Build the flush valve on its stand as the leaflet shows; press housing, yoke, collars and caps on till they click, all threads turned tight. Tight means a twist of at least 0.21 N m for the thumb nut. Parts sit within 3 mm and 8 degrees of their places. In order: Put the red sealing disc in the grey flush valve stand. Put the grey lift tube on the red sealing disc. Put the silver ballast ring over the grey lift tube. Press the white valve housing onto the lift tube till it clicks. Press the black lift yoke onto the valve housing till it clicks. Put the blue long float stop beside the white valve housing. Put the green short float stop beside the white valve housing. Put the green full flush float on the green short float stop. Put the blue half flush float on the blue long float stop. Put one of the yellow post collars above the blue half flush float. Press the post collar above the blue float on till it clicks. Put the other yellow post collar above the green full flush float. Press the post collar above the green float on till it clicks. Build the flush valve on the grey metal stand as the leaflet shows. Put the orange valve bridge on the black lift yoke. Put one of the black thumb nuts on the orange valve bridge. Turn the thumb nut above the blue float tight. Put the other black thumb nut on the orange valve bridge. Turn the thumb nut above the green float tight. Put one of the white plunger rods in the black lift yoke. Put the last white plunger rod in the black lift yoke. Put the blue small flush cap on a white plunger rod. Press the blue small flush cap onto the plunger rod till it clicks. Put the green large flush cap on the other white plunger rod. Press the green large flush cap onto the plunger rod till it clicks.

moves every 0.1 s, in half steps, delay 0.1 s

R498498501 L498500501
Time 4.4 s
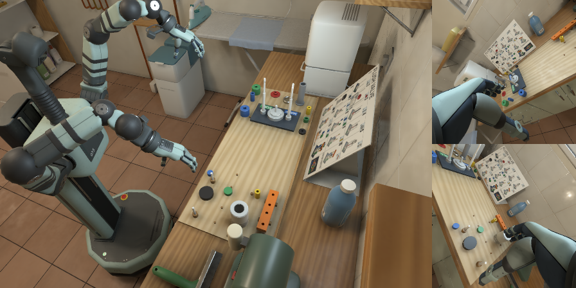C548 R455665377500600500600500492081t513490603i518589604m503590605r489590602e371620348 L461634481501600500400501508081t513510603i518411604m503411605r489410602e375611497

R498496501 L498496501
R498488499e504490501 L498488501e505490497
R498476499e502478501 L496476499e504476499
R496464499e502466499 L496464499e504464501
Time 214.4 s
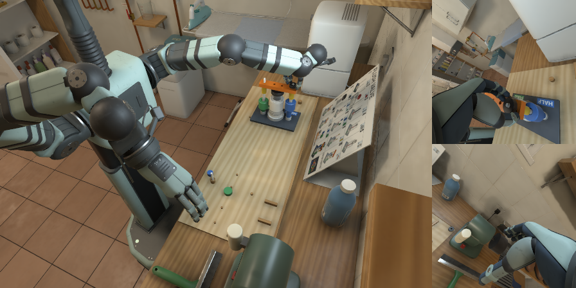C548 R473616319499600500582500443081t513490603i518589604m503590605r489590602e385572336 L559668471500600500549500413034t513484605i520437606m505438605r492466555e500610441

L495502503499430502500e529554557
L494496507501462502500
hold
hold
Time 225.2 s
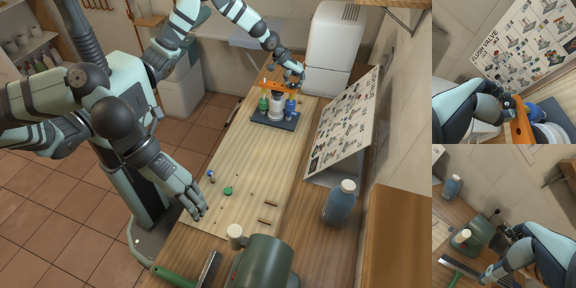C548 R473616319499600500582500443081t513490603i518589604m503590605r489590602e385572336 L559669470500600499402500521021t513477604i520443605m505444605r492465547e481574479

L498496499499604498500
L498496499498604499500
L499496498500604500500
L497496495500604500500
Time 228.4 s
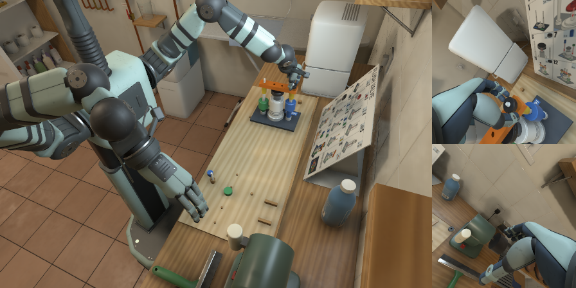C548 R473616319499600500582500443081t513490603i518589604m503590605r489590602e385572336 L559669471500600499454499411034t513484604i520438605m505438605r492466555e488582453

L498500499500450500500
L495498503500464500500
L495498503500466500500
L498498501502466501500
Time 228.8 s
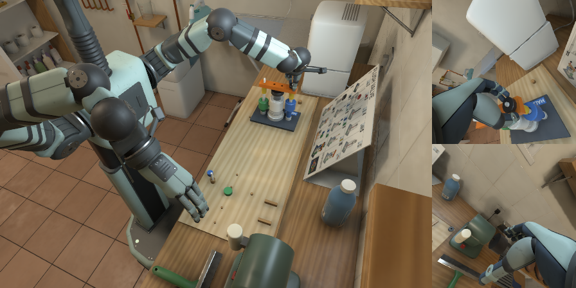C548 R473616319499600500582501443081t513490603i518589604m503590605r489590602e385572336 L560669471500600499497499400034t513484604i520438605m505438605r492466555e494592446

L498500501502466501500
L498500499500466500500
L498498501500466500500
L498498501500468500500
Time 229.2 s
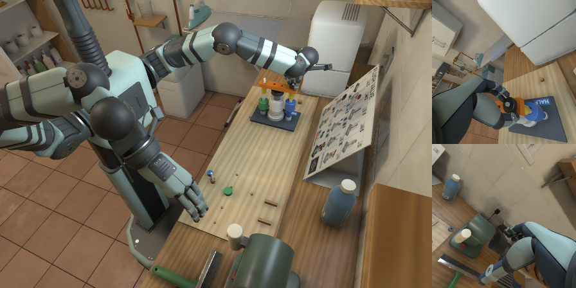C548 R473616319499600500582500443081t513490603i518589604m503590605r489590602e385572336 L560668471500600500523500403034t513484604i520438605m505438605r492466555e497601442

L496500501498468499500
L496500501498466499500
L497498503500464500500
L498498501500452500500
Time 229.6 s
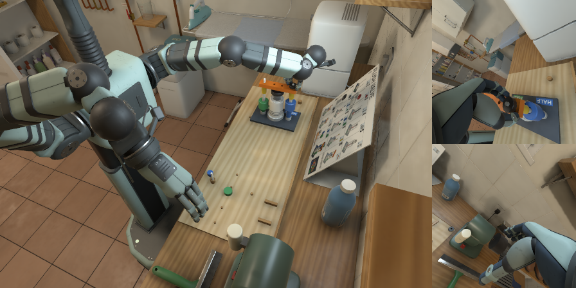C548 R473616319499600500582500443081t513490603i518589604m503590605r489590602e385572336 L560668471500600500546500411034t513484604i520438605m505438605r492466555e500611441

L498500501500440500500
L495500503500438500500e526552554
L493498504500458500500
hold
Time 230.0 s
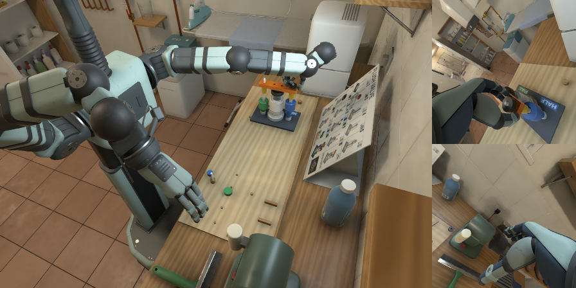C548 R473616319499600500582501443081t513490603i518589604m503590605r489590602e385572336 L560668471500600501577501436034t513484604i520438605m505438605r492466555e505622448

hold
hold
hold
hold
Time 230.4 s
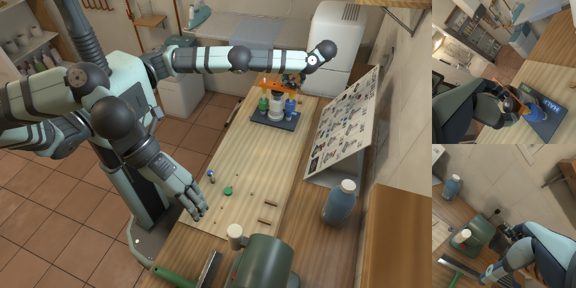C548 R473616319499600500582500443081t513490603i518589604m503590605r489590602e385572336 L559668471500600501581501441034t513484604i520438605m505438605r492466555e506623450

Lt500497500i500502500m501503500e499498502
L495500503498500501500t500496500i500504500m501504500
Lt500496500m500505500e501496502
Lt500496500i500504500m500505500
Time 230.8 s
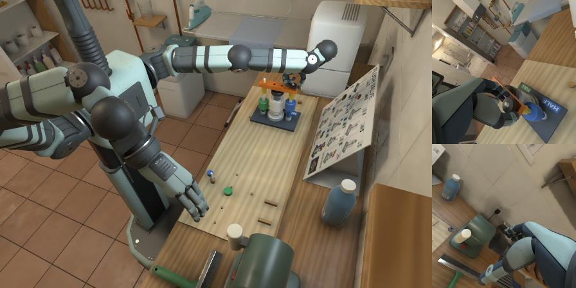C548 R473616319499600500582501443081t513490603i518589604m503590605r489590602e385572336 L560668471500600500581500441030t513482604i520439605m505440605r492466555e506622450

Lt500497500i500504500m499500500e498490499
Lt500499500i500504500m500499500
L494498500501504498500i500499500m500501500
L496498501501512498500t501486496i499506498m500509497r500500499
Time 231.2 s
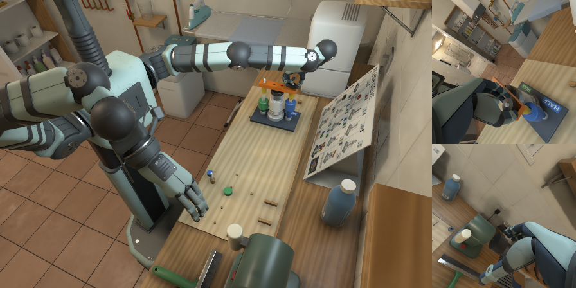C548 R473616319499600500582500443081t513490603i518589604m503590605r489590602e385572336 L560669471499600500581500441025t513480604i520443605m505441605r492466555e505620450

L494498498500528500500t502474491i498511497m500514495r500500497
L494498498500548500500t502474490i498512496m499514494e477450464
L494498500500574500500i499512497m499514495
L494496500501594498500t501472489i499514496m499515494r500500498
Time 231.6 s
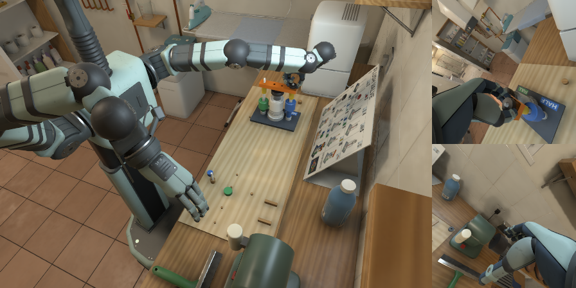C548 R473616319499600500582501443081t513490603i518589604m503590605r489590602e385572336 L560669471499600499562500422021t514477604i519444605m505443605r492466553e500608443

L493496502501602498500t501469486i498515495m500517493r500500498
L495496503500604500500t501466484i497517494m500518492r500500498
L495496503500604500500t500465483r500500498
L495496503501604498500r500500498
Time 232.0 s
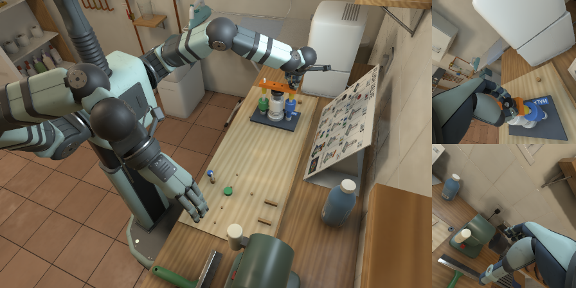C548 R473616319499600500582501443081t513490603i518589604m503590605r489590602e385572336 L560669471499600499503499400019t516477604i519445605m504445605r492466551e492593441

L495496503499604498500t498466483m500516492r500500498
L495496503498604499500
L497496503500604500500t494467484i499518493r500499498e477462541
L497496503501604498500
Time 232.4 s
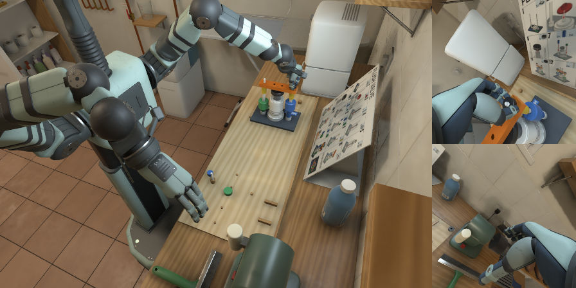C548 R473616319499600500582501443081t513490603i518589604m503590605r489590602e385572336 L559669470499600498433498426018t520475604i518444605m503446604r492466549e483579446

L498496501499602498500t491468484
L498496501498598499500
L498496501498564499500t487470484i499520492r500499499
L498496501499526498500
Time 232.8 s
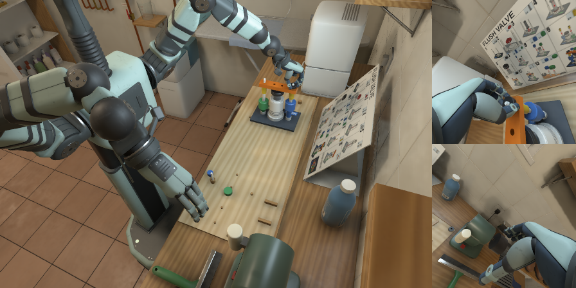C548 R473616319499600500582501443081t513490603i518589604m503590605r489590602e385572336 L559669470500600499401499489015t524473603i518443605m502448604r492465547e481574460

Lt483470484i499521492
hold
hold
L496494499500502500500
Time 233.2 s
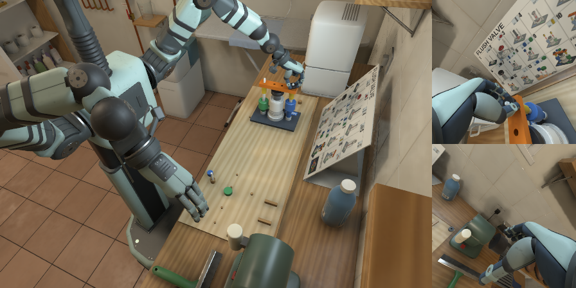C548 R473616319499600500582501443081t513490603i518589604m503590605r489590602e385572336 L559669470501600498400501499015t525473603i518443605m502449604r492464546e481574463

Lt490483494i500511497m502507497
L496496499500500500500t501500500i500501500m500501500
L496496499500484500500t500501500i500499500m500499500
L497496497499458502500
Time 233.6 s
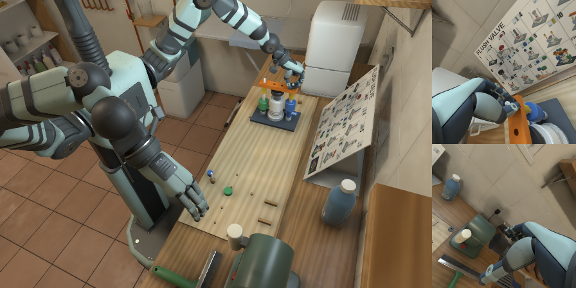C548 R473616319499600500582501443081t513490603i518589604m503590605r489590602e385572336 L559669471500600498400500498016t526474603i518442605m502448604r492464546e481574463

L497498497499438502500t498500500i500499500m500499500
L496498499502428501500t499500500i500499500m500499500
L498498499502422501500t499504500i500495500m499496500
L498498501500420500500t493508501i501494500m501493500r500501504
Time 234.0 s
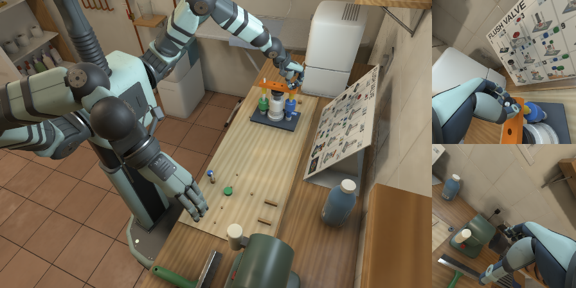C548 R473616319499600500582501443081t513490603i518589604m503590605r489590602e385572336 L559669470499600499412499453021t525477604i518441605m501445605r492464546e481576450

L498498501501438498500t491509501m503492500r500502506
L496498501501470498500t490505501i501498500m503494500r500502507
L495498503500492500500i501501500m503498500
Lt496500500i501502500r500500503
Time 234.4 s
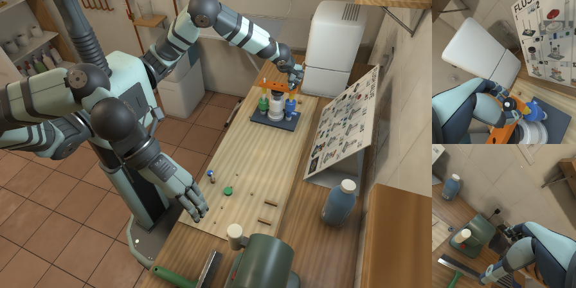C548 R473616319499600500582501443081t513490603i518589604m503590605r489590602e385572336 L559669470500600499434499425036t516484605i519435605m504437605r492466553e482579445

Lt498499500r500500502
hold
L500500500
L502500501
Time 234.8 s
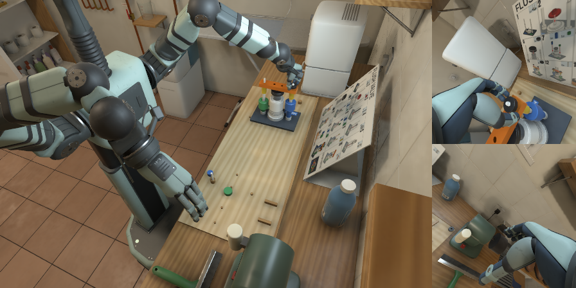C548 R473616319499600500582500443081t513490603i518589604m503590605r489590602e385572336 L559669471500600498434499425034t513484605i520437605m505437605r492466555e482579445

hold
hold
hold
L496498501t499496500i500504500m500503501
L496498501502500501500t499495500i500505500m500504501
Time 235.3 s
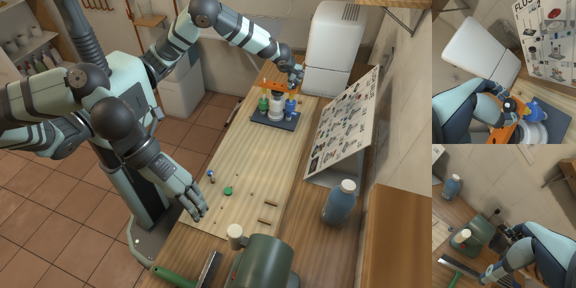C548 R473616319499600500582501443081t513490603i518589604m503590605r489590602e385572336 L560669471500600499434499425034t513484605i520437605m505437605r492466555e483579445

L496498501i500505500m500504500
Lt500495500i500505500m500506500
Lt500500499i500503500m500506500
Lt500501500i499500500
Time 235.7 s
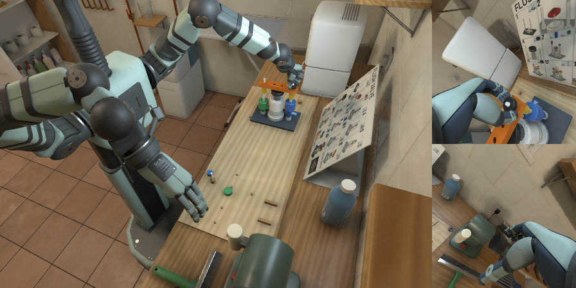C548 R473616319499600500582500443081t513490603i518589604m503590605r489590602e385572336 L559669471499600499434499425026t512480605i520442606m505442605r492466555e483579445

L498498501501504498500t501491498i499505499m500503498
L498498499501512498500t502475492i498512496m500508495r500500498
L496498499500530500500t503469489i499514496m500511495
L498498501498546499500t503472489m500511495r500500497
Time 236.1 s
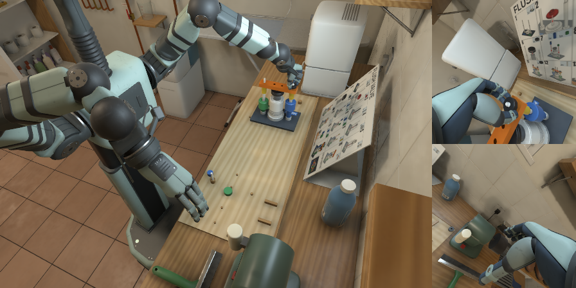C548 R473616319499600500582501443081t513490603i518589604m503590605r489590602e385572336 L559669471500600500431500428023t513479604i520443605m505444605r492466555e482579445

L498498501498550499500t502470487i498516494m500513494
L499498502500546500500t501467485i497518494m499515493r500500498
L500498500500528500500t499465483i497520493m499516493r500500498
L500496500500512500500r500500498
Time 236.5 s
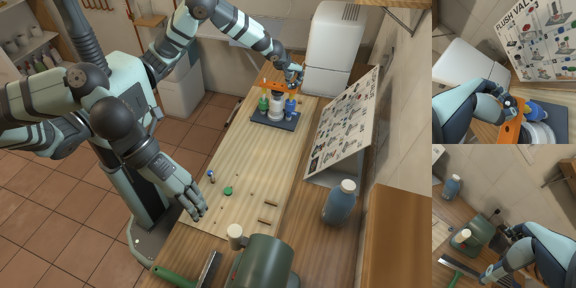C548 R473616319499600500582500443081t513490603i518589604m503590605r489590602e385572336 L559669471500600499411500454020t519477604i519443605m505445604r492466552e481576451

Lt496465483m501514494r500500498
Lt495465482r500500498
L498496499500504500500
L498498499500526500500
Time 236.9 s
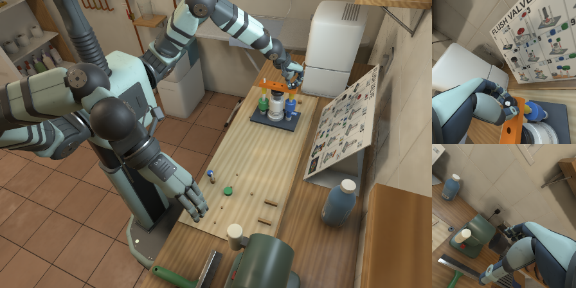C548 R473616319499600500582501443081t513490603i518589604m503590605r489590602e385572336 L559669471500600499409500459019t519477604i519444605m504446604r492466550e481575452

L498498499498544499500t494465482r500499498
L498496499498534499500
L499496498500516500500t490466483i498521492
L499496498
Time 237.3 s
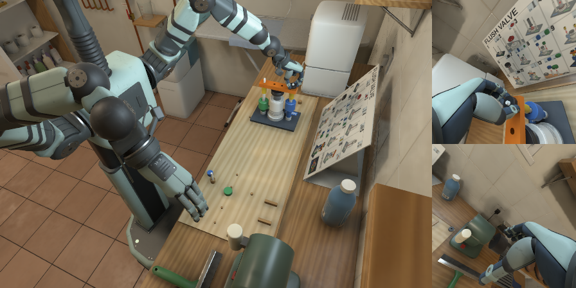C548 R473616320499600500582500443081t513490603i518589604m503590605r489590602e385572336 L559669471500600499402500478018t522476604i519443605m504447604r492465548e481574458

Lt488466482r499499500
L499496498498504499500
L499496498498520499500t486465482m501512494
L499496498500534500500
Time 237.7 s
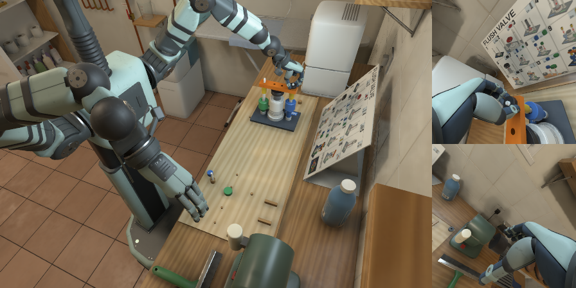C548 R473616319499600500582501443081t513490603i518589604m503590605r489590602e386572336 L559669471500600499402500480018t522476604i518443605m504447604r491465547e481574458

L498496499501528498500
hold
hold
hold
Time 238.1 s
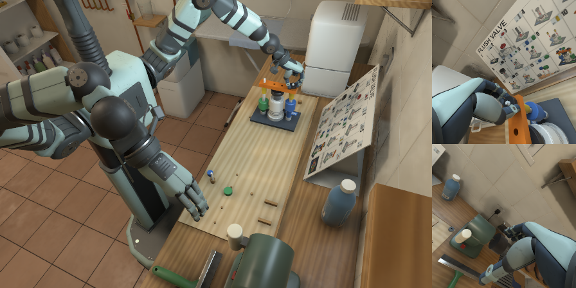C548 R473616320499600500582500443081t513490603i518589604m503590605r489590602e385572336 L559669471501600499400501495018t523476604i518443605m505447604r491464547e481574462

L497496497500488500500t490472488i500516495m500509496
L497496497500474500500t495491498i500505499m500503499
L497496497500480500500t501500500i500499500m500499500
L498496499500498500500t501500500
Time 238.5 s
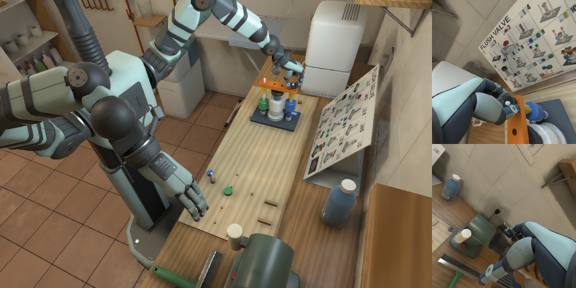C548 R473616320499600500582500443081t513490603i518589604m503590605r489590602e385572336 L559669471500600500401500485019t522476604i519443605m504447605r491464547e481574459

L498496499500528500500t501500500i499499500
L496498499499556502500t500500499m500500499e512502545
L496498501498580501500t499502500i500497500m500498500
L494498498498588499500t496508500i501493500m501493500r500501502
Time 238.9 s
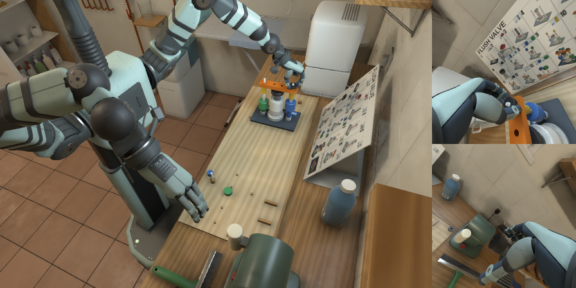C548 R473616319499600500582501443081t513490603i518589604m503590605r489590602e385572336 L559668470500600500400500502022t524478604i518441606m504444605r491464547e481574463

L491496487500560500500t492511500i502490499m501490500r500501504
L488494476t492508500i502494499m501491500r501501504
L484496456500506500500t493503500i501498500m501496500r501501505
L479500444500504500500i501502500r500501504
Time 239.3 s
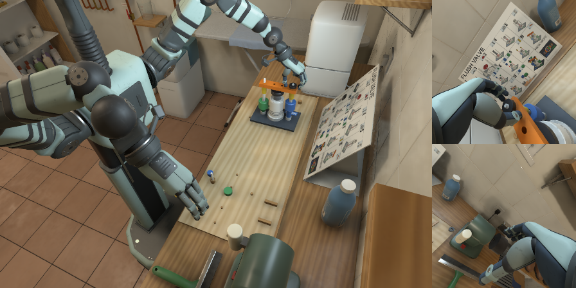C548 R473616320499600500582500443081t513490603i518589604m503590605r489590602e385572336 L558668467500600499410500543041t516487604i519432605m505434605r491465551e483575471

L473506429500506500500r500501504
L470512416500506500500r500500502
L468514405500508500500t499500500
L465516398500508500500
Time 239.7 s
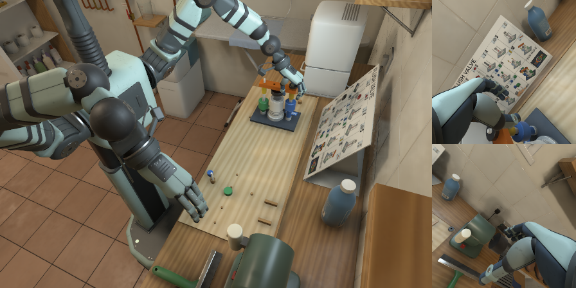C548 R473616319499600500582501443081t513490603i518589604m503590605r489590602e385572336 L554669453500600499412500547040t513487604i520434605m506435605r492467555e482574464

L462516395500510500500
L462516395498510499500
L464518396498510499500
L466518396500510500500
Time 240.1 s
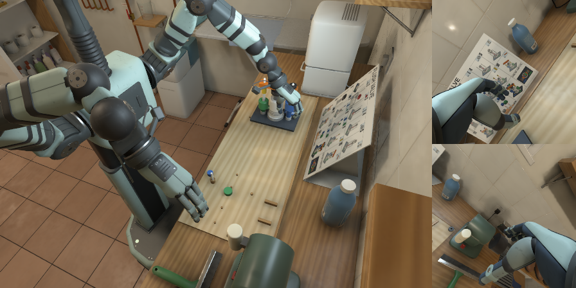C548 R473616319499600500582501443081t513490603i518589604m503590605r489590602e385572336 L547673431500600499415500553040t513487604i520434605m506435605r492466555e479574451

L465518398500510500500
L466516396498510499500
L466518396498508499500
L464518396500508500500
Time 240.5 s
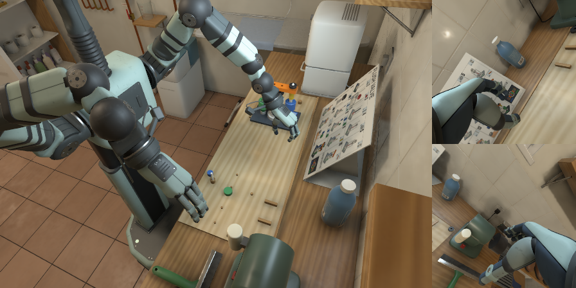C548 R473616319499600500582501443081t513490603i518589604m503590605r489590602e385572336 L541677409500600499419500559040t513487604i520434605m506435605r492466555e477577439

L463518397501510498500
L465520398501510498500
L465520398500510500500e496534457
L464522396498510499500e507536469
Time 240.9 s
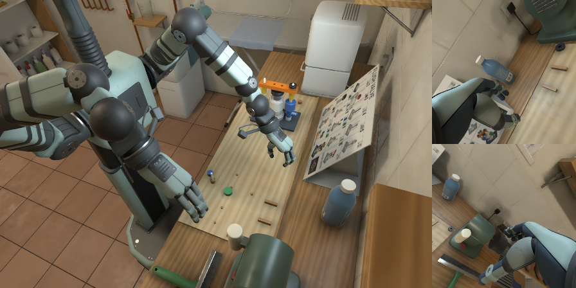C548 R473616319499600500582500443081t513490603i518589604m503590605r489590602e385572336 L534681386500600499423501564040t513487604i520434605m506435605r492466555e473582427

L467520399498510499500e512538474
L467522401500510500500e516546473
L465522398500510500500e519552472
L467524401498510499500e515560469
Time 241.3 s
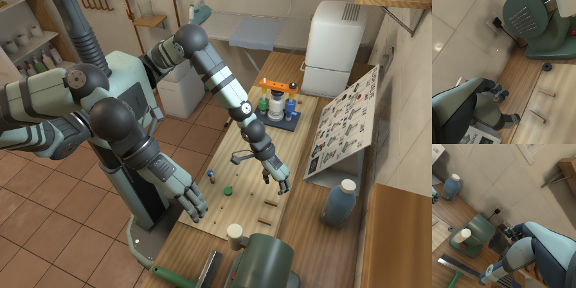C548 R473616319499600500582500443081t513490603i518589604m503590605r489590602e385572336 L528686364500600499428500570040t513487604i520434605m506435605r492466555e474590420

L467526401498510499500e509570463
L466532402498510499500e504582457
L470538412499508498500e502590459
L473546428501508498500e494594463
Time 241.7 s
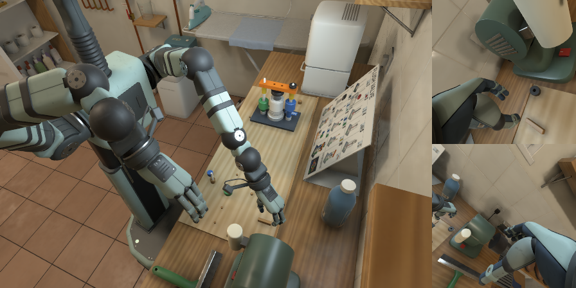C548 R473616319499600500582500443081t513490603i518589604m503590605r489590602e385572336 L521692342500600499434501575040t513487604i520434605m506435605r492466555e476604413

L484550456
L491546481498502499500
L497528497
hold
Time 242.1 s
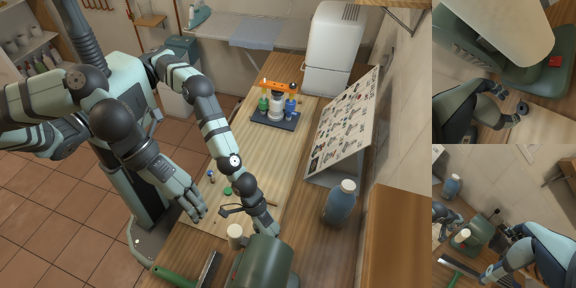C548 R473616319499600500582501443081t513490603i518589604m503590605r489590602e385572336 L518703330500600500436500577040t513487604i520434605m506435605r492466555e475620407

hold
hold
hold
hold
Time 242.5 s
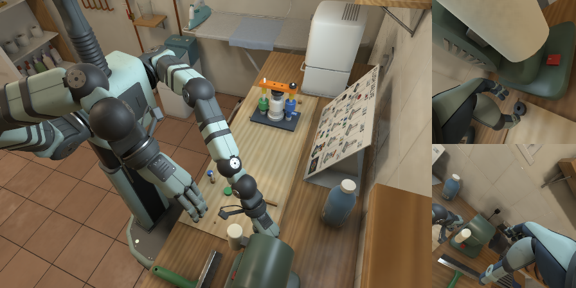C548 R473616319499600500582500443081t513490603i518589604m503590605r489590602e385572336 L518704330501600499436501577040t513487604i520434605m506435605r492466555e475621407

hold
L500496506
hold
hold
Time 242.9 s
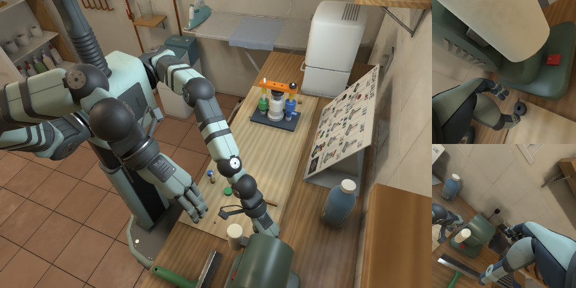C548 R473616319499600500582501443081t513490603i518589604m503590605r489590602e385572336 L518704330501600499436501577040t513487604i520434605m506435605r492466555e475620407

hold
L501514504
L503530505
L501536504
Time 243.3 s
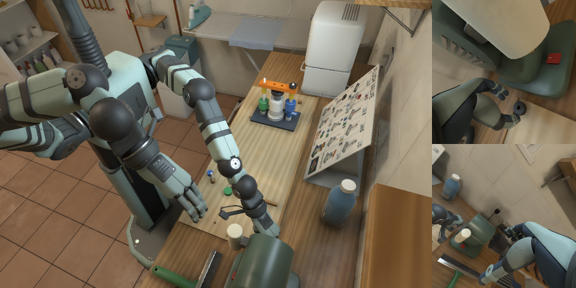C548 R473616319499600500582500443081t513490603i518589604m503590605r489590602e385572336 L518706331501600499436501577040t513487604i520434605m506435605r492466555e475621407

L501532502
L499526504
L499518504
L499508504
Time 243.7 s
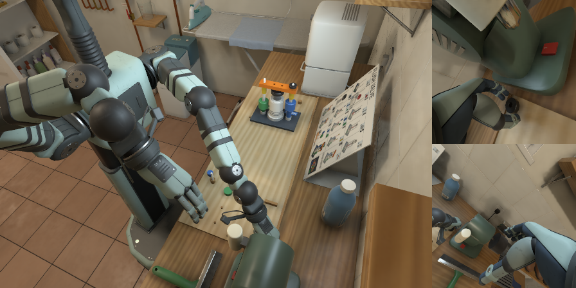C548 R473616319499600500582501443081t513490603i518589604m503590605r489590602e385572336 L519713331501600499436501577040t513487604i520434605m506435605r492466555e475628406

L498506506
L499502504
hold
hold
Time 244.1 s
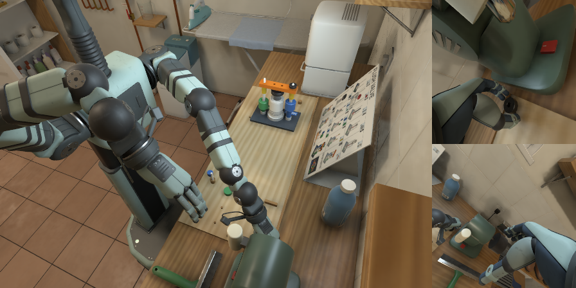C548 R473616319499600500582500443081t513490603i518589604m503590605r489590602e385572336 L519714330501600499436501577039t513487604i520435605m506435605r492466555e475630406

Lt500498500i500502500m499501500
Lt500495500i500505500m500504500
hold
Lm500504500
Lt500497500i500505500m500504500
Lt500497500m500504500
